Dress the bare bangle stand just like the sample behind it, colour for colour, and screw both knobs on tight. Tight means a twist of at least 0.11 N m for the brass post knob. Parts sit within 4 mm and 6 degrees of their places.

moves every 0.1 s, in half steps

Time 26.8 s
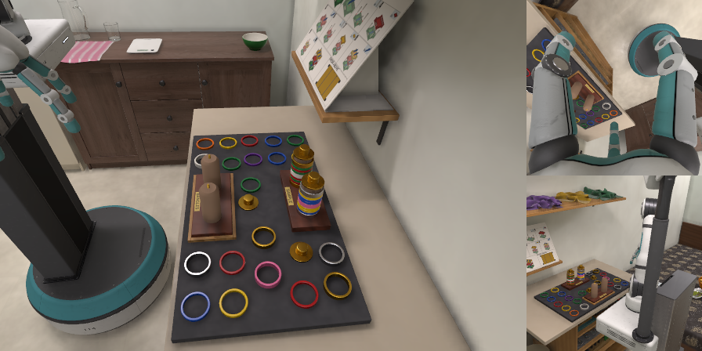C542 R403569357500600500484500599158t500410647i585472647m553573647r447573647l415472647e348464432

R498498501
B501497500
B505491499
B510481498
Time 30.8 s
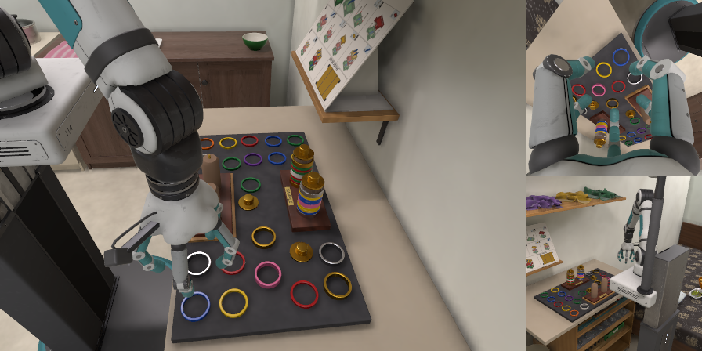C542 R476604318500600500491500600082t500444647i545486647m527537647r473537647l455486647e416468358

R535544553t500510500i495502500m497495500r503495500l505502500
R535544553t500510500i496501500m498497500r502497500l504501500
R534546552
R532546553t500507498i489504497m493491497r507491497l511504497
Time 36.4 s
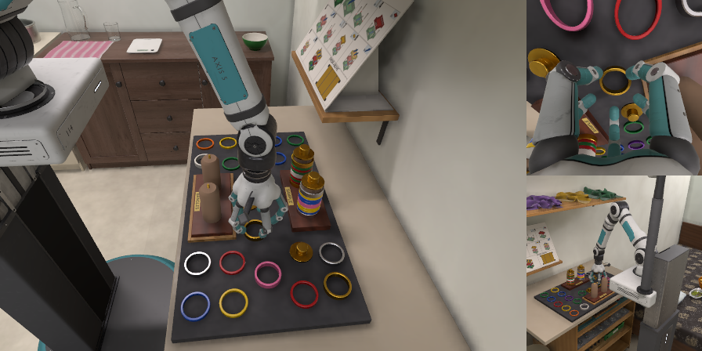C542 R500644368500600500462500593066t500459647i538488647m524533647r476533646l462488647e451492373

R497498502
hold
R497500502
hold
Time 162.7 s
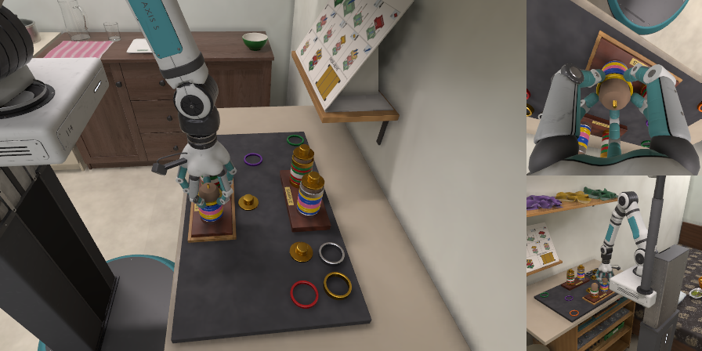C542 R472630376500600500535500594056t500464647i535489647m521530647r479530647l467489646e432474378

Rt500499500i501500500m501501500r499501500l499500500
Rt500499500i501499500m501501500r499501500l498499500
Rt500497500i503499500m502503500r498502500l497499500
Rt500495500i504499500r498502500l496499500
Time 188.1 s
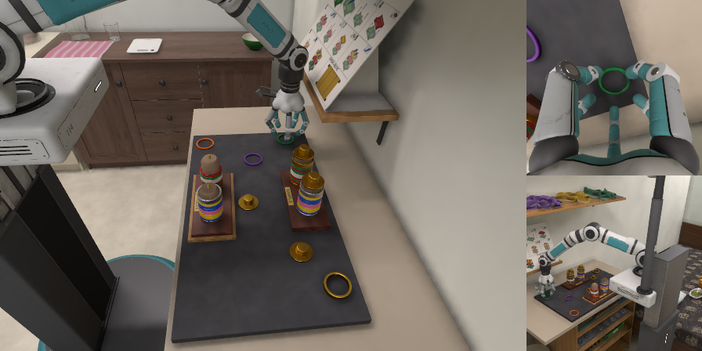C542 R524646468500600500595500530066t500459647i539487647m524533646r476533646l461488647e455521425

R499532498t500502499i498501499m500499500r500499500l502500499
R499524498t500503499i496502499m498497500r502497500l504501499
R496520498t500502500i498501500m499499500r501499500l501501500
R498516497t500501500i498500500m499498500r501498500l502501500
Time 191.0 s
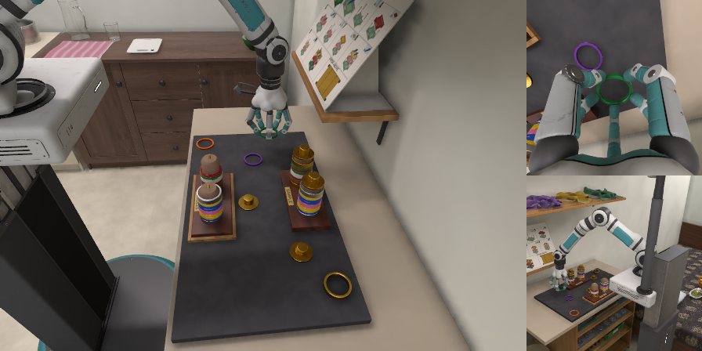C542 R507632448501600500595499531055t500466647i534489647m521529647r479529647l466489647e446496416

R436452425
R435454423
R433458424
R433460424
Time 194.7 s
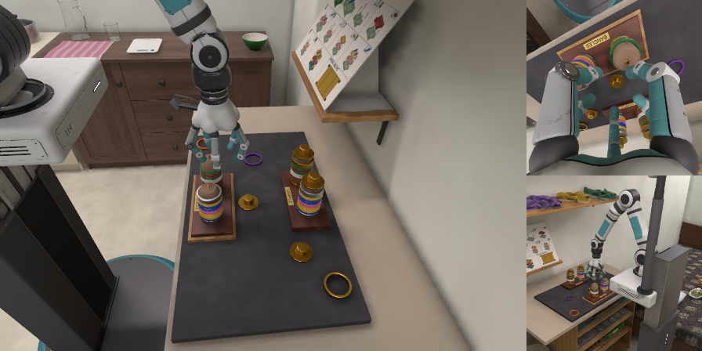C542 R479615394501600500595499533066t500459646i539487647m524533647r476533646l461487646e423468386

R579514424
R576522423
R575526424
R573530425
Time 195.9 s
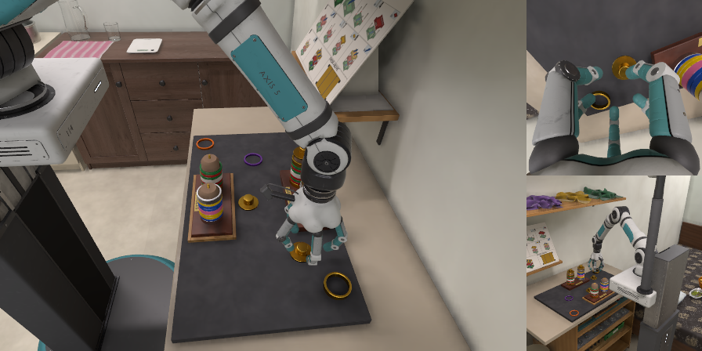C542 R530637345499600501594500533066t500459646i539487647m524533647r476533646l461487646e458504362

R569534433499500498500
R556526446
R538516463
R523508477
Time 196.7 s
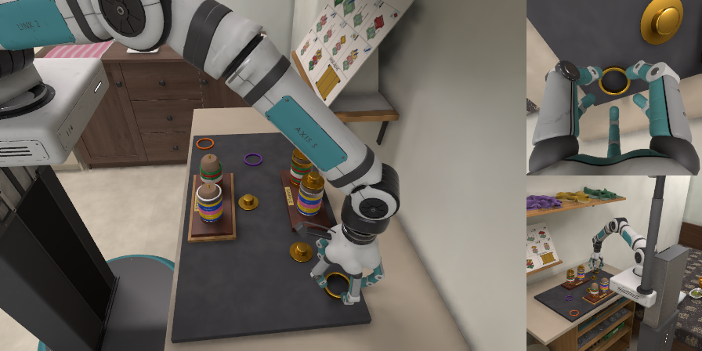C542 R545644331500600500594500533066t500459646i539487647m524533647r476533646l461487646e464524356

R498496501
hold
hold
R499496503
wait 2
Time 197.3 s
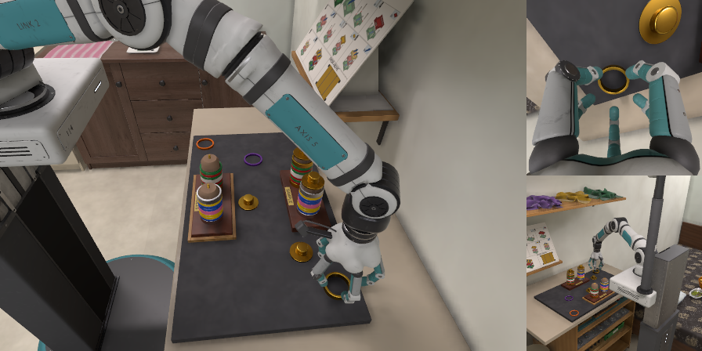C542 R545644332500600500594500533066t500459646i539487647m524533647r476533646l461487646e464523356

R496500501
R496512501
R497522499t500501500i498501499m498498499r501499500l501501500
R497528499t500501500m499498499
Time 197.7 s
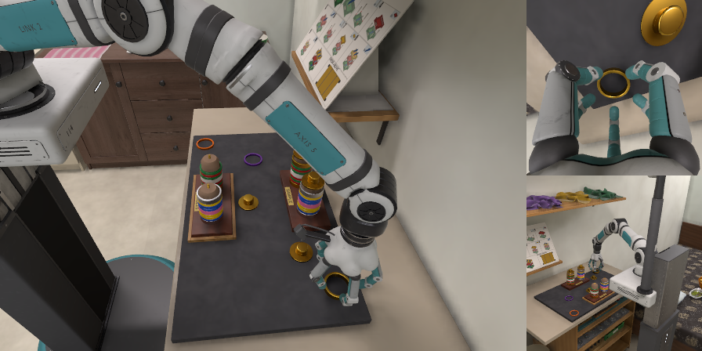C542 R545647332500600500594500533065t500460646i538488646m524533647r476533646l461487646e465525356

R497526499t500504499i493502498m496494498r503495499l505502499
R500522500t500501500i499500500m500499500r500499500l501500500
R500516500m500499500r501499500l501500500
R496510501t500503499i496501499m497497499r503496499l505501499
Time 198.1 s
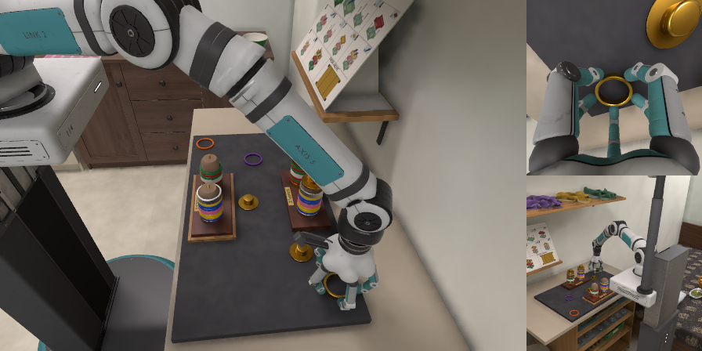C542 R545652331500600500594500533060t500461646i536488646m522530646r477531646l463488646e466529355

R497500499t500499500i501500500m500501500r500500501l500500501
Rt500503499i496501499m497497499r503497499l504501499
Rt500502500i496501499m498497499r502497499l504502499
R498498501m497496499
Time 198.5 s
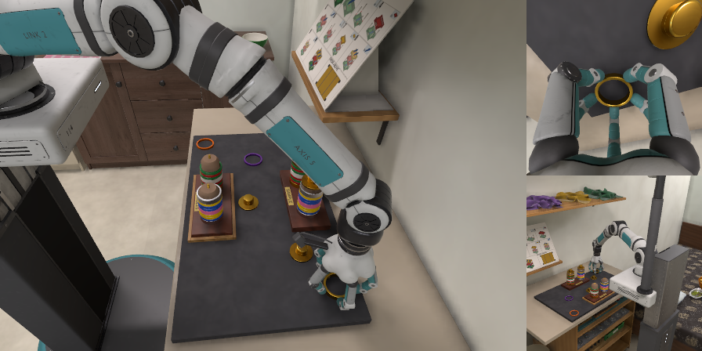C542 R545652331500600500594500533056t500463646i534489645m521529645r479529646l465488646e466530355

Rt500502500r502497499
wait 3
R498496501i497502499
R498492501
R497484499
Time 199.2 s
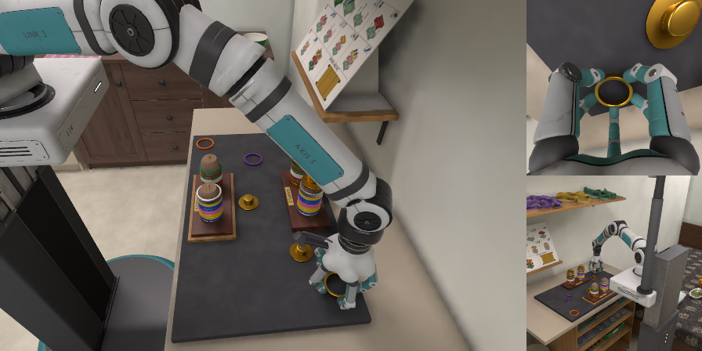C542 R545651332500600500594500533055t500464646i534489645m521529646r479528646l465489646e466529355

R494476502
R481472515
R466472532
R450466547
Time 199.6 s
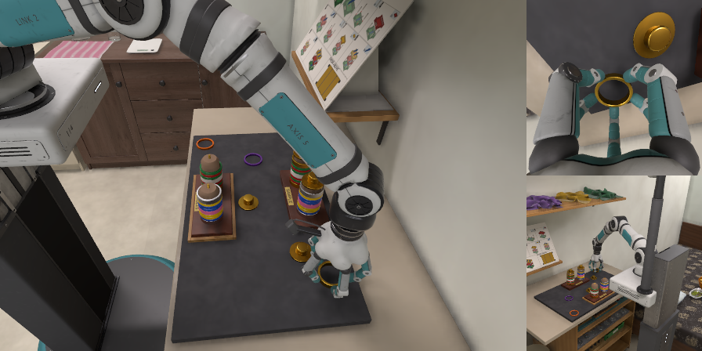C542 R540646336500600500594500533055t500464646i534489645m521529646r479528646l465489646e464521357

R437460561
R431458567r502498499
R430458565l504501499
R430460565
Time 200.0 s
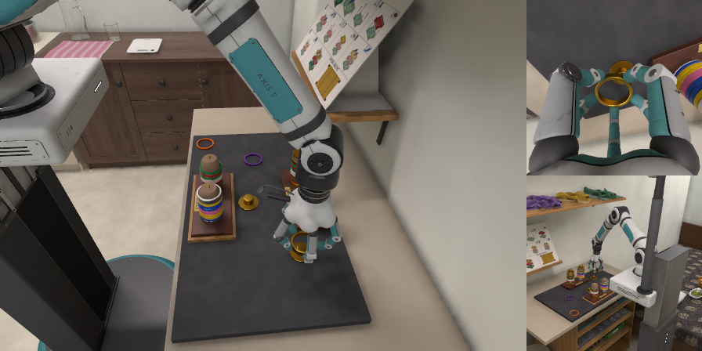C542 R525637350501600500594500533055t500464646i534489645m521529646r479528646l465488646e457502364

R429460563
R430460565i496501499
R430462565
R430464565
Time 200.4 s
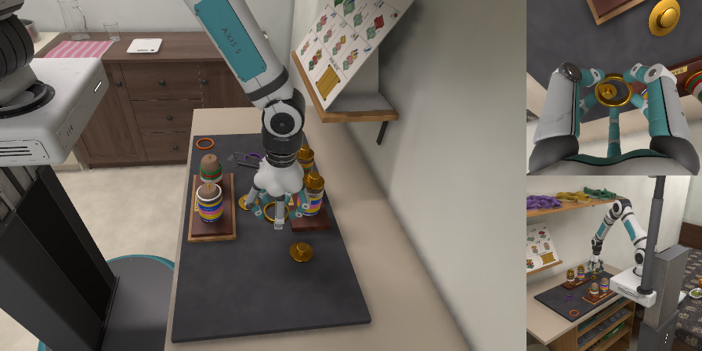C542 R510629365500600500594500533055t500464646i534489645m521529646r479528646l465488646e448488372

R430464565
R429464566
R428466565
R428468565
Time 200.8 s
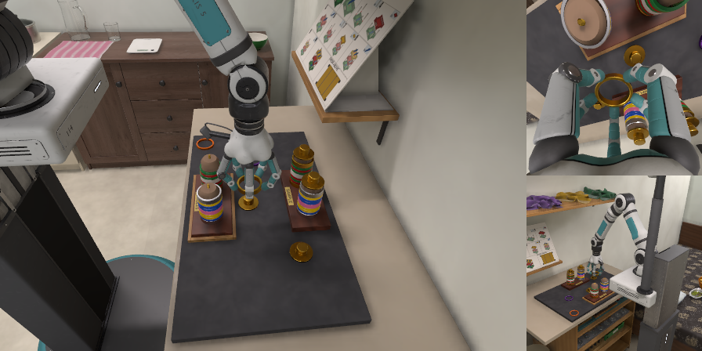C542 R494621380500600500594500533055t500464646i534489645m521529646r479528646l465488646e436477380

R429470566
R427472567
R429476566
R431486562
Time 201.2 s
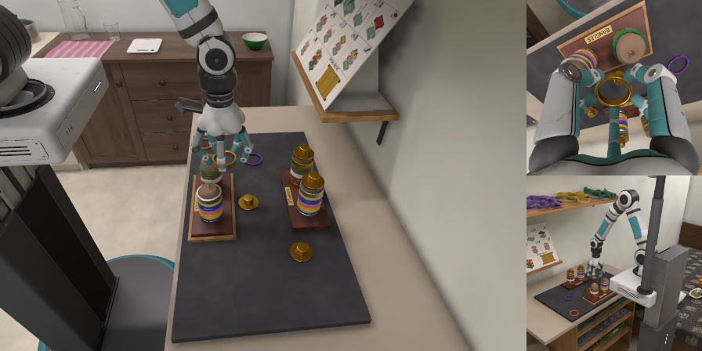C542 R478616395500600500594500533055t500464646i534489645m521529646r479528646l465488646e424469386

R438494555t500502499
R454500540
R470504524
R484506513
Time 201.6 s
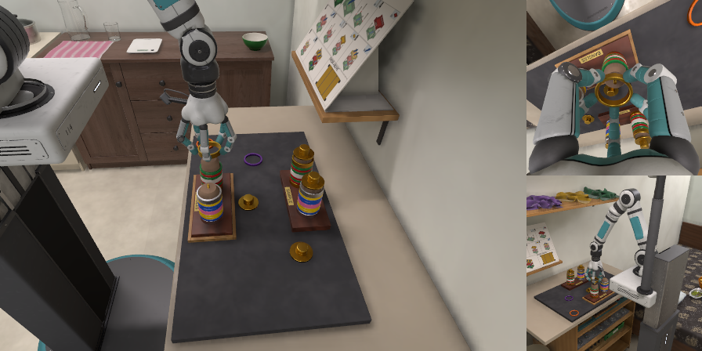C542 R469616403500600500594500533055t500464645i534489645m521529646r479528646l465488646e418467390

R492504506
hold
R497500499
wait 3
R498498497
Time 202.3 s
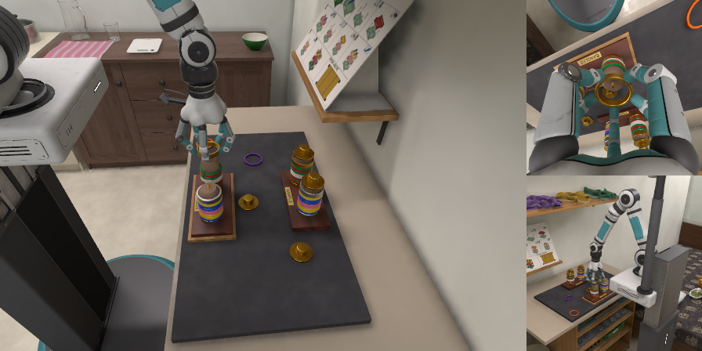C542 R469617404500600500594500533055t500464645i534489645m521529646r479528646l465488646e419467391

R497498495
R498500494
Rr501498500
R498498497
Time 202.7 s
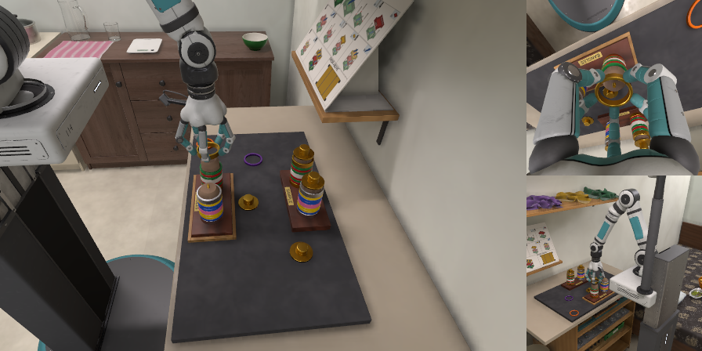C542 R469617404500600500594500533055t500464645i534489645m521529646r479529646l465488646e419467390

hold
Rr502498499
R499506498
R499520498i497502499
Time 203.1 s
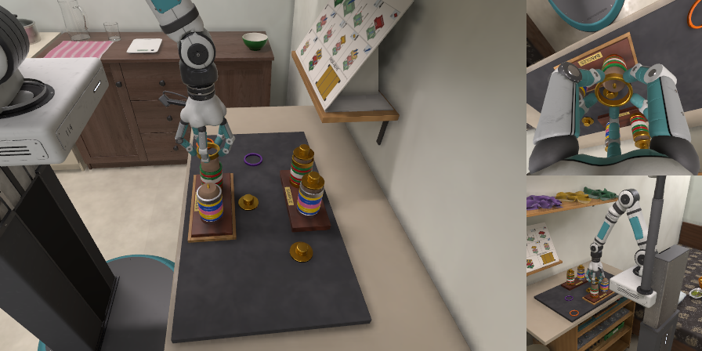C542 R469619404500600500594500533055t500464645i533489645m521529646r479528646l465488646e419467390

R499532498
R499538498
R497536499t500501500i498501500m499498500r501499500l502501500
R497528499t500501500i499500500m500499500r500499500l501500500
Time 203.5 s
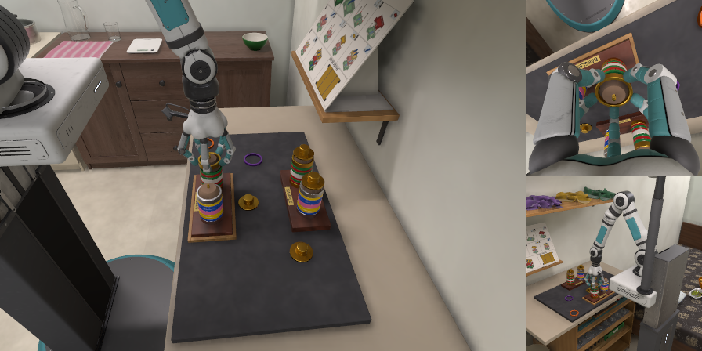C542 R469627404500600500594500533055t500464646i534489646m521529646r479529646l465488646e427471392

R498516497t500499500i501500500m500501500r500501500l499500500
R498504497m500501500r500501500
Rt500498500i501499500m501501500r499501500l499499500
Ri501499500m501501500r499501500l499499500
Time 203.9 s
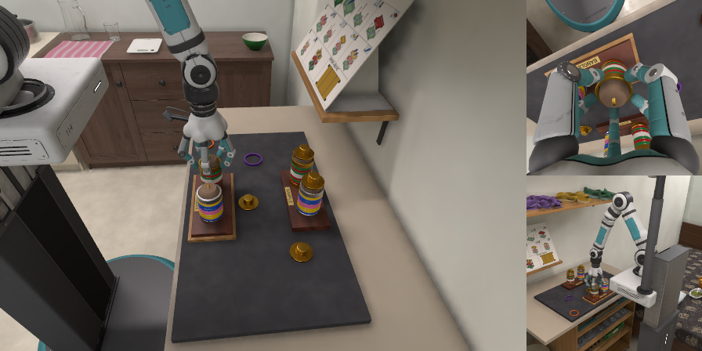C542 R469628404500600500594500533058t500462646i535489646m521530646r479530646l464488646e429472393

hold
R501490497t500501501i499501501m499498501r502498501l502501501
R502472496t500505501i495502501m497495501r504495500l506503500
R518454488500494500500t500508500i492503500m495492500r506492500l509504500
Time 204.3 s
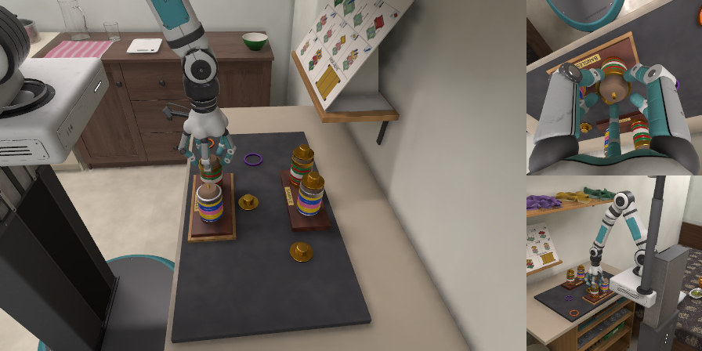C542 R470624403500600500594500534053t500464647i533489647m520528647r480527647l467489647e426471392

R548446475500482500500t500511500i490503500m497495500r503495500l507503500
R574460463500474500500t500505500i495502500m497495500r503496500l505502500
R585492458500472500500t500504500i496501500m497497500r502497500l505501500
R580530462500470500500i497501499m497496499r503496499l504501499
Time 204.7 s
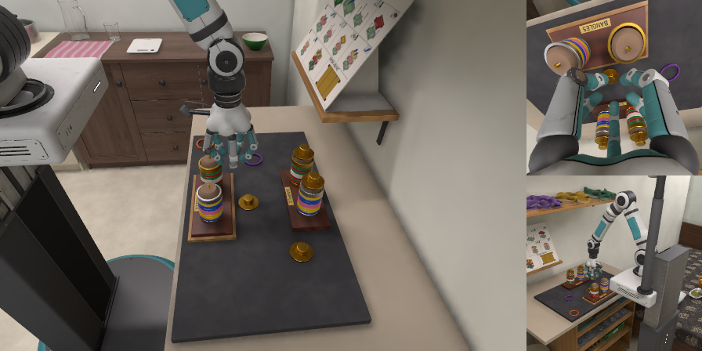C542 R486619396500600500586500551039t500472646i526491647m516522647r484522647l474491647e428471388

R562566471499470498500t500504498i494502497m496495497r504494497l507502497
R538584482499472498500t500501500i499500500m499499500r500499500l501500500
R519584490499474498500t500502499i497501499m498497499r502498499l503501499
R506568494499482498500t500502500i497501499m498497499r502498499l503501499
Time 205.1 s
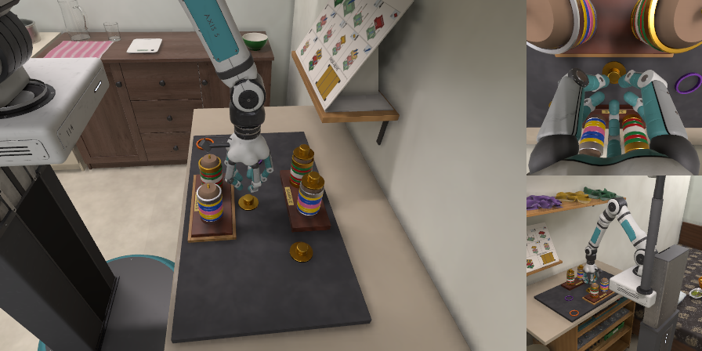C542 R494637392499600500573501568032t500475646i523493645m514519646r486519645l477492646e444484387

R501544497501492497500t500498501i502500501m501501501r499501501l499500501
R499522498502496499500t500499501r498502501
R497512499
R497506499r499502501
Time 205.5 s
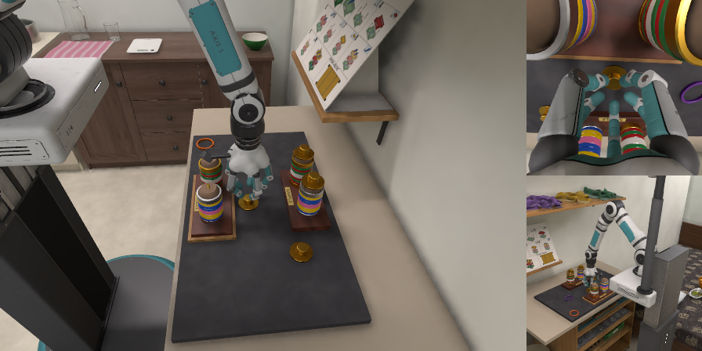C542 R494642392500600500571500570035t500474646i525492646m515520647r485520646l476492647e448488387

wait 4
R499498498
hold
hold
R499512498
R499526498t500501500i499500500m499499500r501498500l501500500
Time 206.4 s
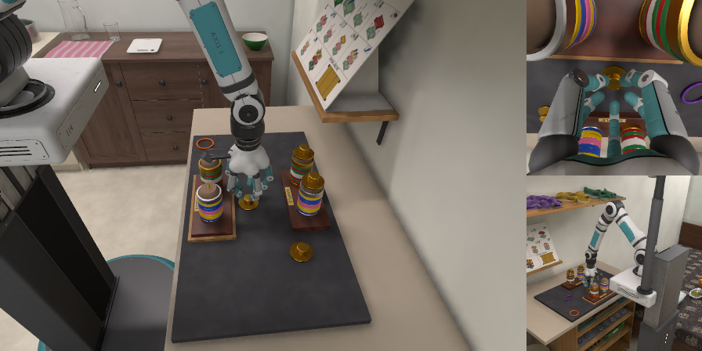C542 R494643393500600500571500570036t500474646i525492646m515521647r485521647l476492647e449489388

R500530500t500502500i497501499m498497499r502497499l503501499
R499526498t500505497i492502496m495493496r505493496l508503496
R497520499t500502500i498500500m498498500r501498500l502501500
R497514499t500503501i498500501m498498501r502498501l503501501
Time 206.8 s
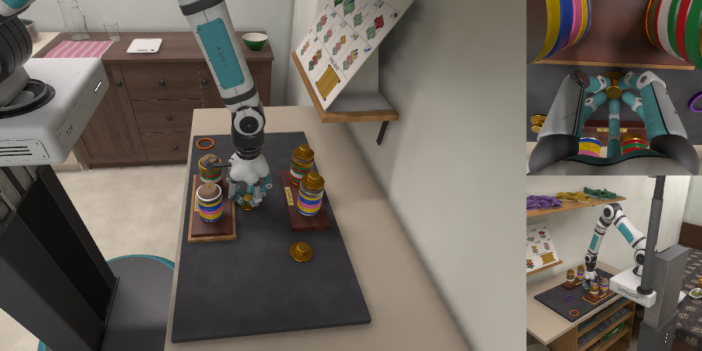C542 R494650393500600500571500570026t500478645i520494644m512516645r488516645l481494645e453494388

R499506498l496498502
Rt500503501i497501501m498497501r502497501l497499501
Rt500505500i496501500m499498500r503496500
Rt500500499i496502500m500500499r503495500
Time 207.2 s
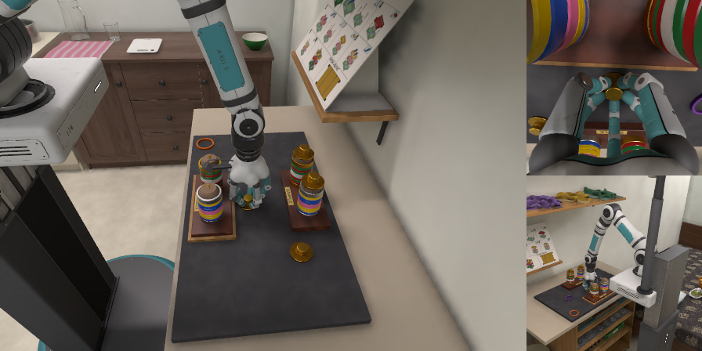C542 R495651393500600500571500570024t500479647i520493647m511516647r488516647l477493647e453495388

Rt500504498i496502498m497495497r503495497l505502498
R497494499t500509495i489504494m492489493r507490493l512504494
R497488499t500514492i483505489m489485490r511486488l518506490
R499474498499498498500t500514493i483505490r512485489
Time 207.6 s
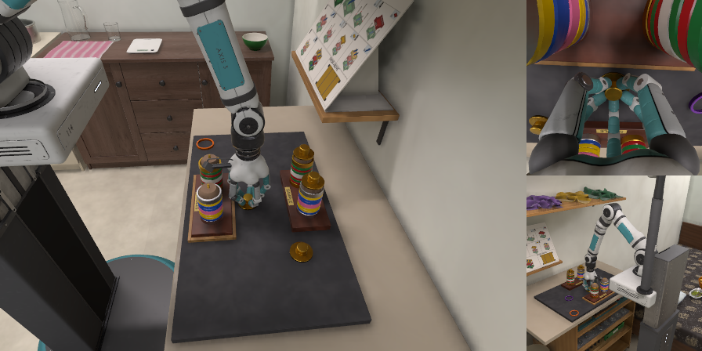C542 R494650393500600500571500570021t500480646i518494646m510514646r489514647l481494645e453494388

R496460498499494498500t500510496i489503494m494491495r509490493l509503496
R493448500500482500500t500509496l509502496
R491440501501470502500t500511495i488504493m493489494r510489492l511503495
R488438503500466500500t500512493i486505491m491487492r511487490l513503493
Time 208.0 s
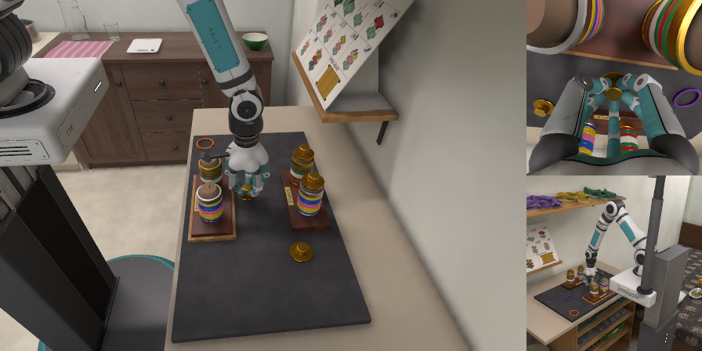C542 R493639393500600500561500579021t500480647i518494646m510515646r489515646l481494645e446486388

R484438505500466500500t500514493i484505491m490486491r512486490l514504493
R478440507500466500500
R475442509500466500500t500513493r512486489
R471444510498466501500
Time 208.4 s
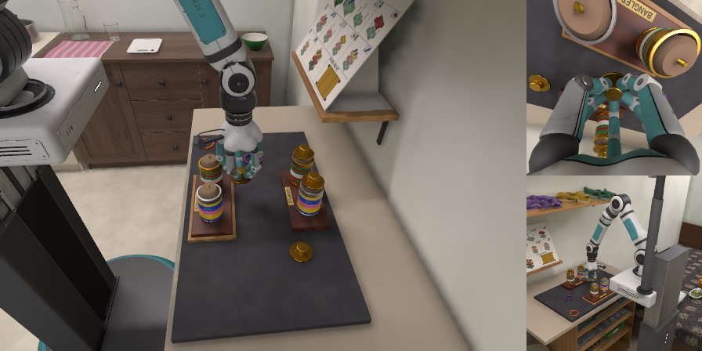C542 R489626395501600500539500592021t500480647i518494646m510514646r489514646l481494645e436477388

R467446512499466503500
R462452515501466502500
R456458517500466500500
R450468519500466500500
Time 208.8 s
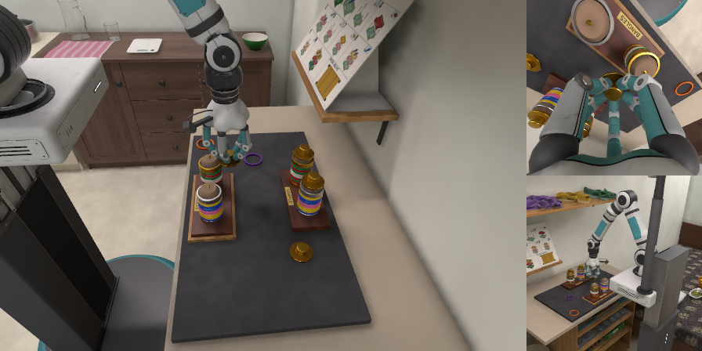C542 R481616399500600499513500599021t500480646i518494646m510514646r489514646l482494645e424469388

R448478520500466500500
R456492517500472500500
R464502511501480502500
R474508508501490502500
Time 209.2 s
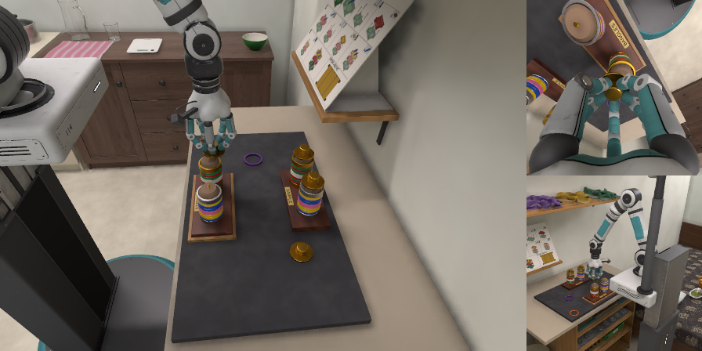C542 R472613403500600500492500600021t500480646i518494646m510514646r489514646l482494645e417466389

R483510507m491486491r513487489
R488508503
R493504500
R496502498
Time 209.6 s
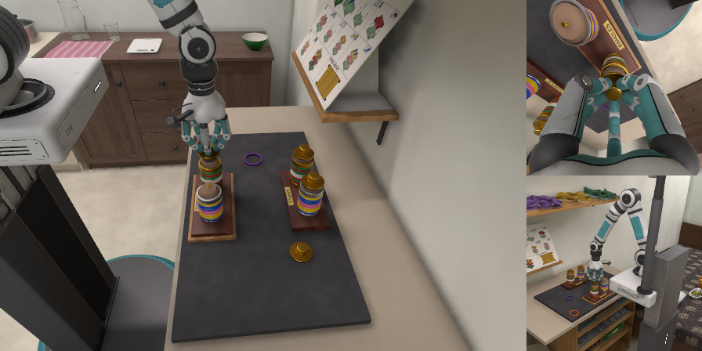C542 R469615404500600500490500600021t500480646i518494646m511514646r490515646l482495645e417466390

hold
hold
hold
R499502498500498500500
R499506498
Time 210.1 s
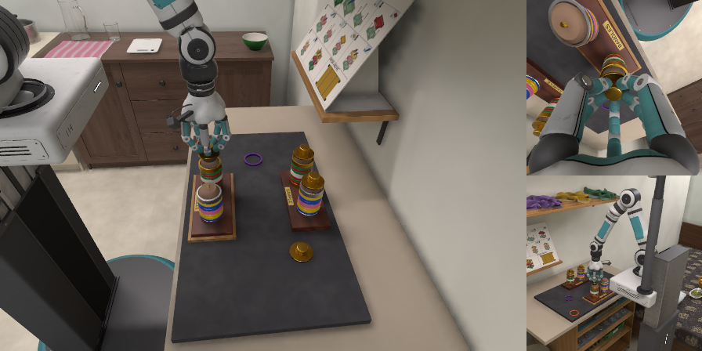C542 R469616404500600500490500600021t500480646i518494646m511514646r490515646l482495645e418466390

R499510498
R497512499
R497512499i483505490m490487492l514502493
R499508498
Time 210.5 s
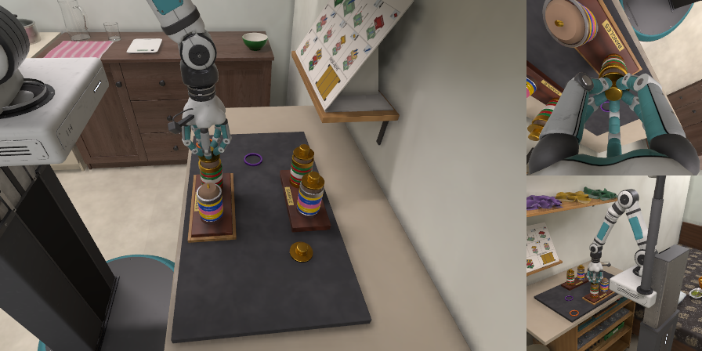C542 R469619404500600499490500599021t500480646i518494646m511514646r490515646l482494645e420468391

R499504498
hold
hold
R499502498502528499500
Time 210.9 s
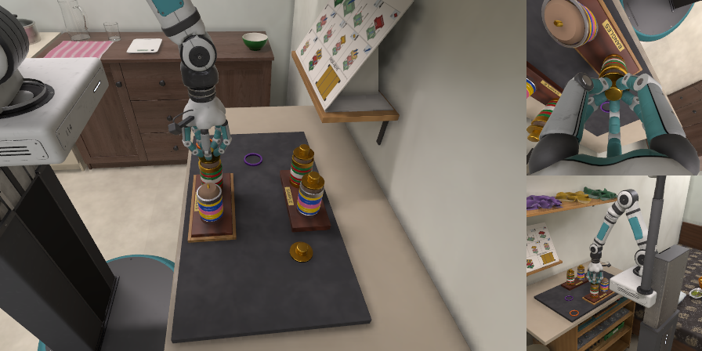C542 R469619404500600499490501599021t500480646i518494646m511514646r490515646l482494645e421468391

R499500498502558499500
R499500498500582500500
R499502498500596500500
R499500498502602499500
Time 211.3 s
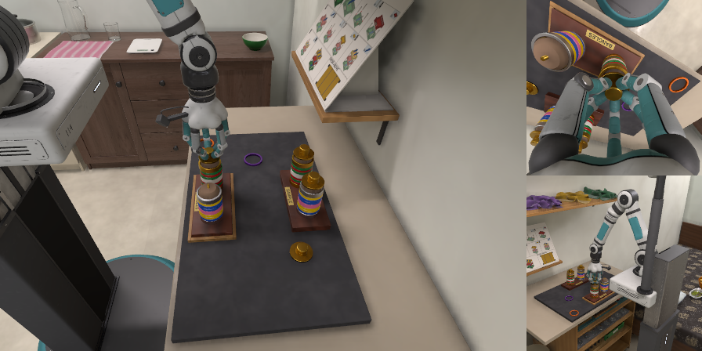C542 R469619404500600500545500589021t500480646i518493646m511514646r490515646l482494645e421468391

R499500498502604499500
R499502498500604500500
R498500497500602500500i484506490r511487491
R498500497500602500500
